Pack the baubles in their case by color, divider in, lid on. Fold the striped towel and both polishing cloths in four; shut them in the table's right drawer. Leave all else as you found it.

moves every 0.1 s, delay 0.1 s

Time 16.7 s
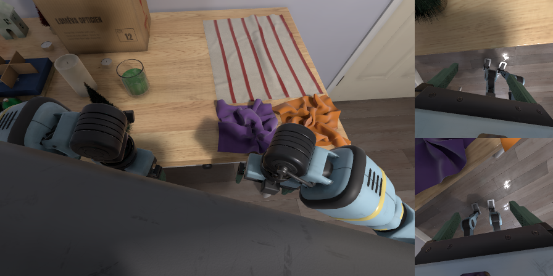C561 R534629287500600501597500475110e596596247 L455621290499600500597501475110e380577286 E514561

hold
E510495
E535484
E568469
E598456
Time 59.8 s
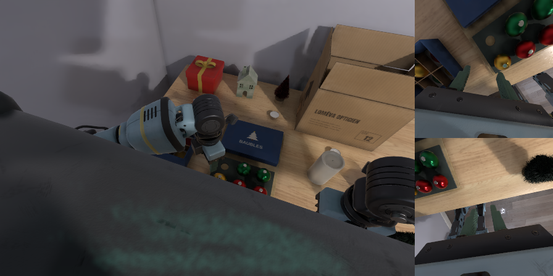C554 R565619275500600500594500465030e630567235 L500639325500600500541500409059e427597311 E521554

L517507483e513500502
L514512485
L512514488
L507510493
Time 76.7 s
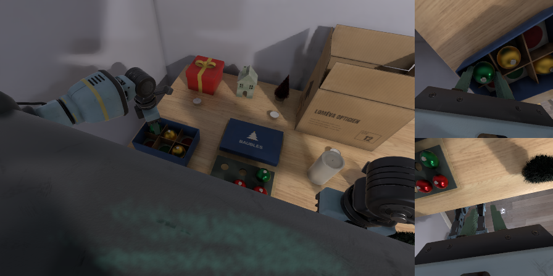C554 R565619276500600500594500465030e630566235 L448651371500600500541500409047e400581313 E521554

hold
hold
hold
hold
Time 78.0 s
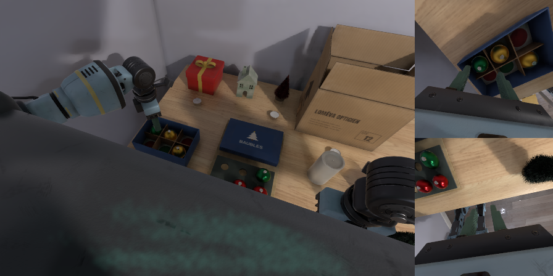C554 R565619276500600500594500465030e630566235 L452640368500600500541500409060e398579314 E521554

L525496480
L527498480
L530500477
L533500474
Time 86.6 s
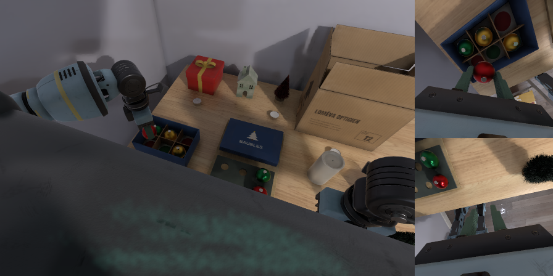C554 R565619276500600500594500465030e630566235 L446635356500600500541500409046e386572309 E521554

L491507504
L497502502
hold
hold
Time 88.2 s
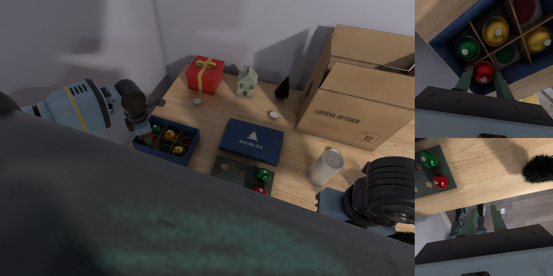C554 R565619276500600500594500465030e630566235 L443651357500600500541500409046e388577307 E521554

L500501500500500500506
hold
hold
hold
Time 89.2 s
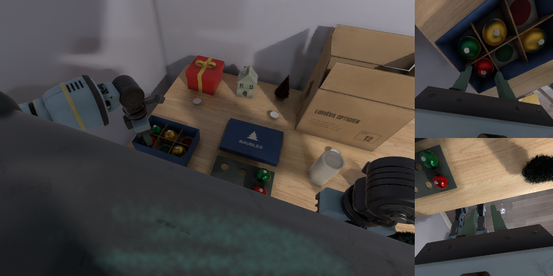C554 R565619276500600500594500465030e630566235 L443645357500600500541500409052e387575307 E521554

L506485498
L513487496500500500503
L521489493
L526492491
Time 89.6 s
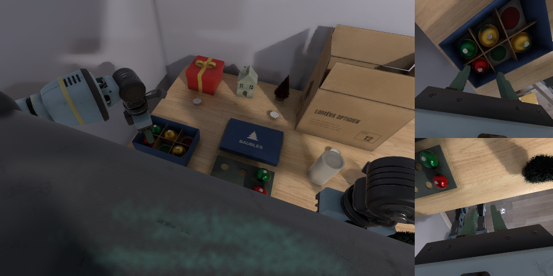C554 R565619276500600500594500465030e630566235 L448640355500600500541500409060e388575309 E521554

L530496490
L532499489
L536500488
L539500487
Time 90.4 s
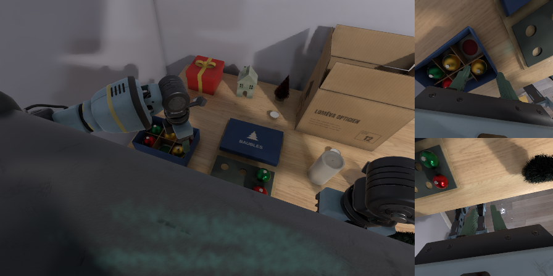C554 R565619276500600500594500465030e630566235 L482639344500600500541500409060e411586316 E521554

L550499483
L550499483e543507507
L550500483
L549500483
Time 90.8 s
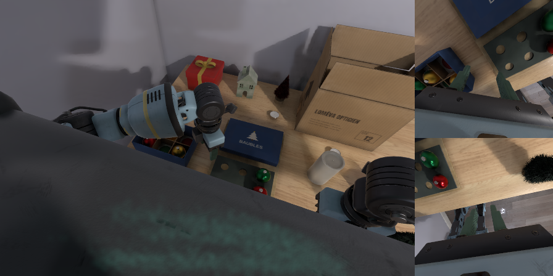C554 R565619275500600500594500465030e630566235 L504639336500600500541500409060e430590319 E521554

L547500483
L545499484
L542500485
L540500487
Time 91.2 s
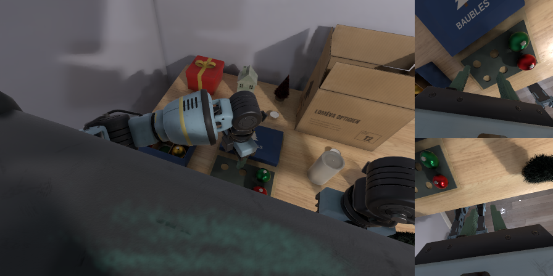C554 R565619275500600500594500465030e630566235 L523639329500600500541500409060e449591317 E521554

L535500488
L530500489
L526503491
L523507492
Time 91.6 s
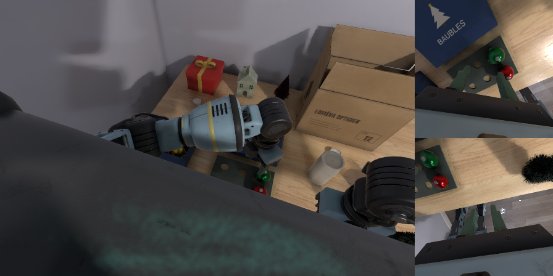C554 R565619275500600500594500465030e630566235 L537639325500600500541500409060e462590314 E521554

L519512494
L516514495
L509509496
hold
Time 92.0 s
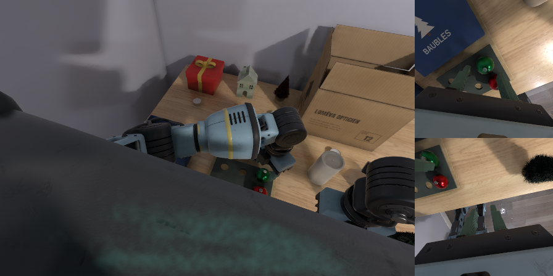C554 R565619275500600500594500465030e630567235 L544644322500600500541500409060e468591311 E521554

L500500500
hold
L500501500
L500506500
L500511501
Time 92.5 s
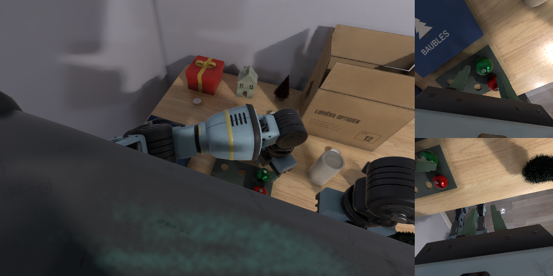C554 R565619275500600500594500465030e630566235 L544644322500600500541500409060e468591311 E521554

L500513501
L501513500
L500513500
L500512500
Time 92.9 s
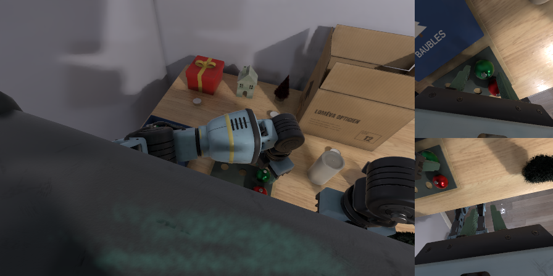C554 R565619275500600500594500465030e630566235 L544650322500600500541500409060e469593309 E521554

L500508501
hold
hold
hold
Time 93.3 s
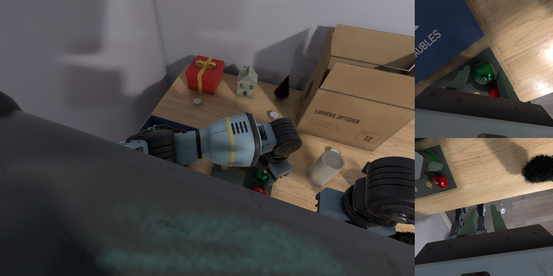C554 R565619275500600500594500465030e630566235 L544653323500600500541500409060e469593309 E521554

L500500500500500500497
hold
L500500500500500500497
hold
L500500500500500500497
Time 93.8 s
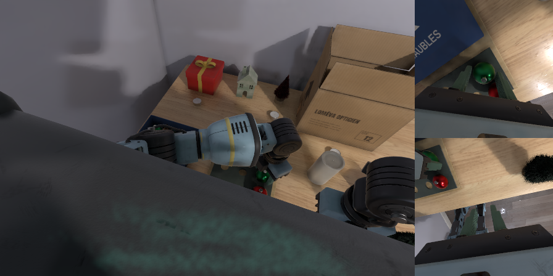C554 R565619275500600500594500465030e630566235 L544653323500600500541500409054e469593309 E521554

hold
L500500500500500500497
hold
L500500500500500500497
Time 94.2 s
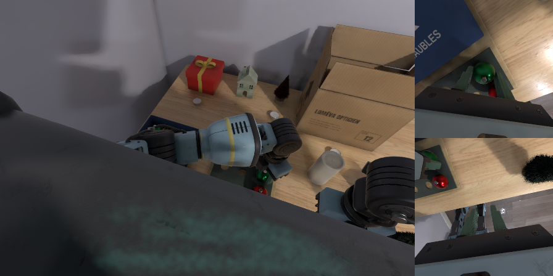C554 R565619275500600500594500465030e630566235 L544653323500600500541500409047e469593309 E521554

hold
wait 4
L500491500
L500483500e498493507
L500480500
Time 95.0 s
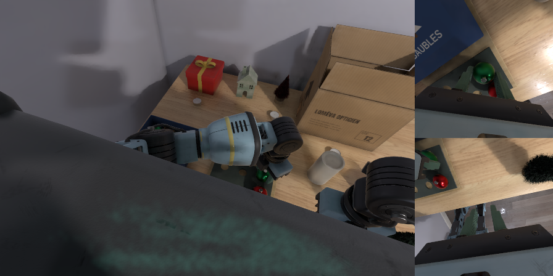C554 R565619275500600500594500465030e630566235 L544649323500600501541500409047e469592310 E521555

L500481500
L500481500
L499482500
L494482501
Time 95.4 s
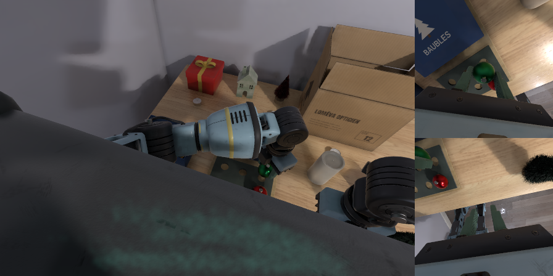C554 R565619275500600500594500465030e630566235 L544641323500600501541500409047e468589312 E521554

L489482504
L482485507
L477488508
L473493509
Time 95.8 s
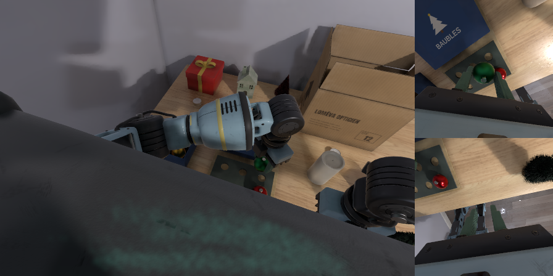C554 R565619275500600500594500465030e630566235 L537634325500600501541500409047e461589316 E521554

L470498509
L467500511
L463500513
L459500514
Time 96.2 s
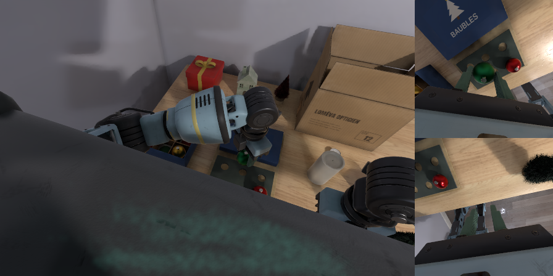C554 R565619275500600500594500465030e630566235 L522633330500600501541500409047e448590318 E521554

L455500514
L454500515e456495503
L454500516
L453500516
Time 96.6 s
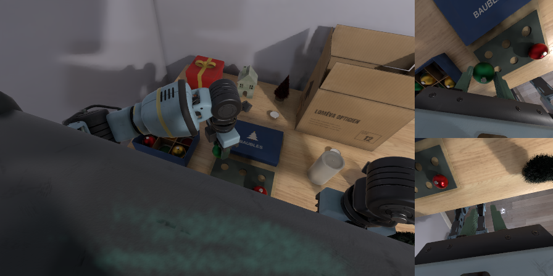C554 R565619275500600500594500465030e630566235 L503633337500600501541501409047e429588319 E521554

L453500516
L453501515
L455500515
L458500514
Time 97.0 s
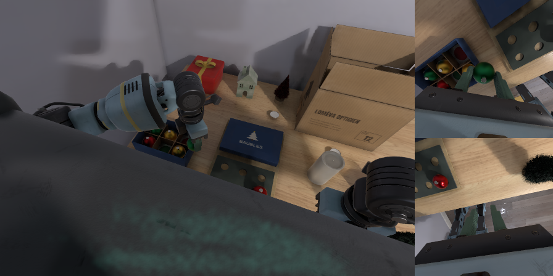C554 R565619275500600500594500465030e630566235 L482633343500600500541500409047e411584317 E521554

L462500513
L466501511
L469500510
L473503509
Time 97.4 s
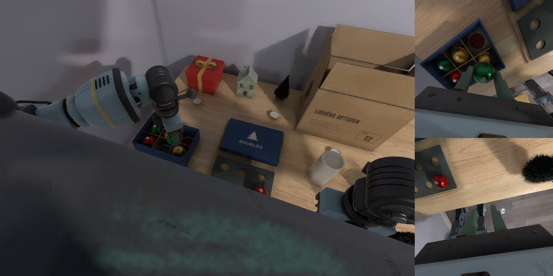C554 R565619275500600500594500465030e630566235 L467633348500600500541500409047e399580314 E521554

L477506508
L481509506
L484511506
L491508503
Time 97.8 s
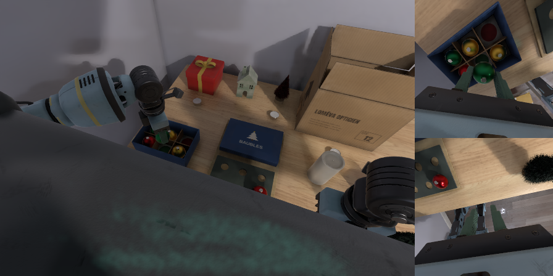C554 R565619275500600500594500465030e630566235 L458637351500600500541500409047e393578311 E521554

hold
hold
L498510500
L496520500
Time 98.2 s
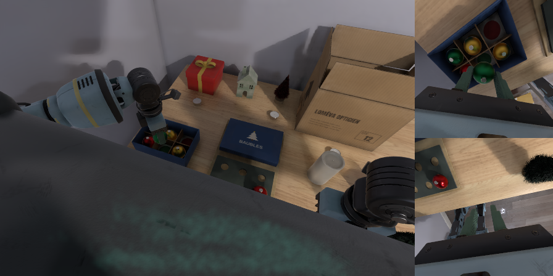C554 R565619276500600500594500465030e630566235 L457639352500600500541500409047e393579310 E521554

L496521499
L497517499
L498513500
L499511500
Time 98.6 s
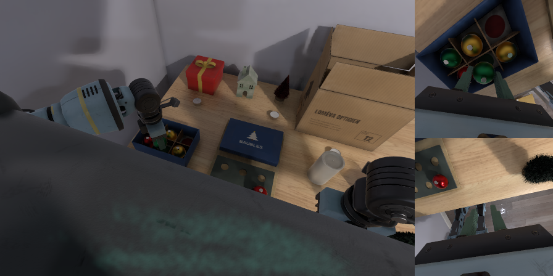C554 R565619275500600500594500465030e630566235 L456647351500600500541500409047e393581309 E521554

L500509500
L500508500
L501506500
L501504500
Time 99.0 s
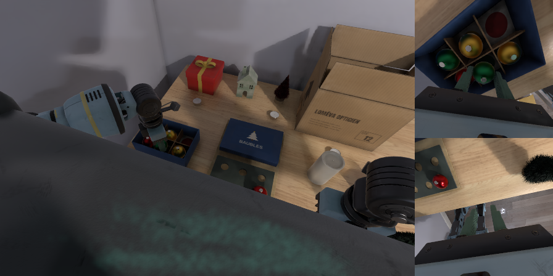C554 R565619275500600500594500465030e630566235 L456650351500600500541500409047e394583308 E521554

L500502500
hold
hold
L500500500500500500506
hold
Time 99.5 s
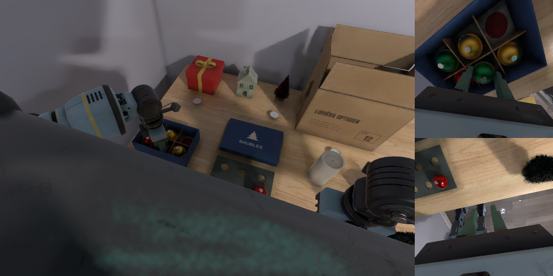C554 R565619275500600500594500465030e630566235 L456651351500600500541500409053e394583308 E521554

hold
hold
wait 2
L500492500
L500484500
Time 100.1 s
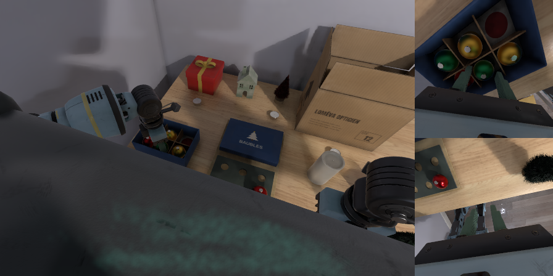C554 R565619275500600500594500465030e630567235 L456649351500600500541500409053e394582308 E521554

L500482500
L500484500500500500504
L505485497
L512486493499500500503e504496506
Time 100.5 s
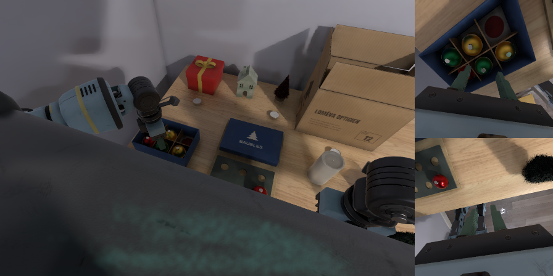C554 R565619275500600500594500465030e630566235 L456642351500600501541501409057e393580309 E521554

L520489490
L524492488
L528496485
L530499484
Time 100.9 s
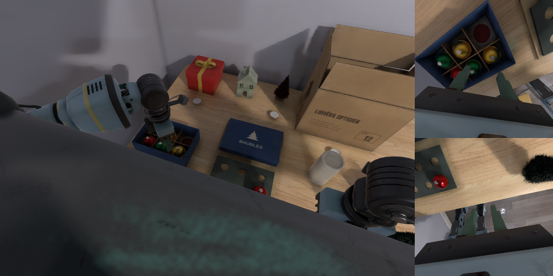C554 R565619275500600500594500465030e630566235 L466638346500600500541500409060e398582312 E521554

L533500482
L536500480
L539500478
L542500478
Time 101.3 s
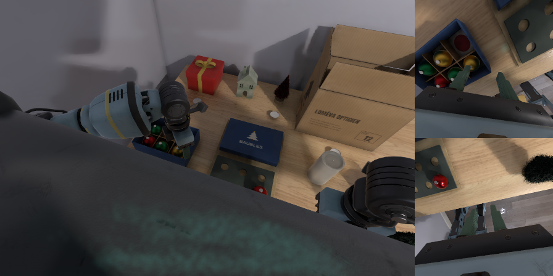C554 R565619275500600500594500465030e630566235 L482639337500600500541500409060e409587314 E521554

L544500477
L544500476
L544499476
L544499476
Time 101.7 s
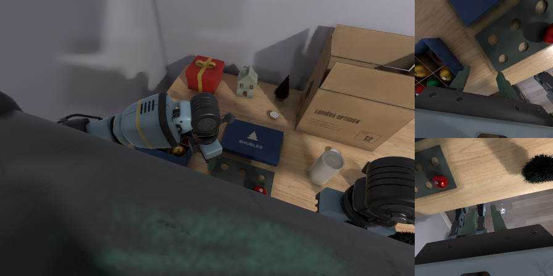C554 R565619275500600500594500465030e630566235 L501639327500600500541500409060e426593315 E521554

L543500477
L541500478
L538500479
L536500480
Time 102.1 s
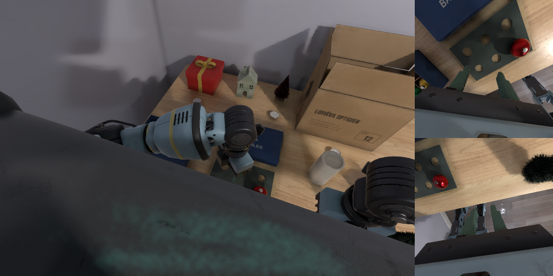C554 R565619275500600500594500465030e630566235 L519639317500600500541500409060e444596314 E521554

L532500483
L529500484e528498496
L524503487
L521507489
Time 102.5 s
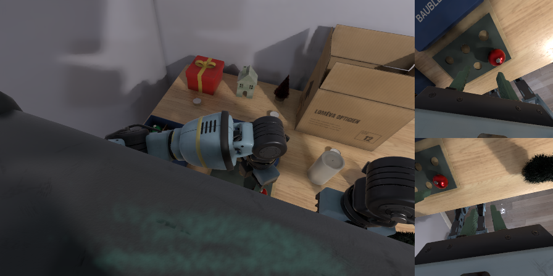C554 R565619275500600500594500465030e630566235 L532639310500600500541500409060e457596311 E521554

L518512490
L515514492
L509509495
hold
